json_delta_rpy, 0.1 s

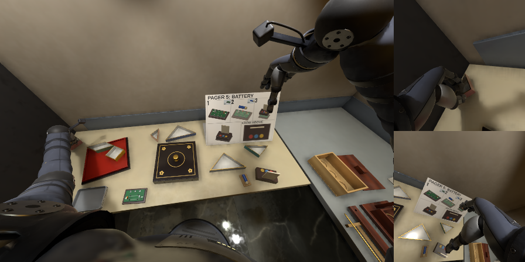R 492 -127 447, 0 0 -100, 100 0 0, 96, tips 15 -12 123, 21 106 124, 4 106 125, -13 107 122, -28 104 102. L 432 817 47, 6 16 -99, -33 -93 -17, 14, tips 15 -32 124, 24 -61 126, 6 -62 125, -10 -40 66, -21 -40 59. Base. Camera 126 15 678, 63 12 -76, 19 -98 0

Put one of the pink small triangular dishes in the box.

{"left": {"position": {"x": -0.4, "y": -0.1, "z": -4.9}, "grip": 0.07, "thumb": {"thumb_x": 0.0, "thumb_y": -2.0, "thumb_z": 0.0}, "index": {"index_x": 0.0, "index_y": 3.0, "index_z": 0.0}, "middle": {"middle_x": 0.0, "middle_y": 2.0, "middle_z": 0.0}}}
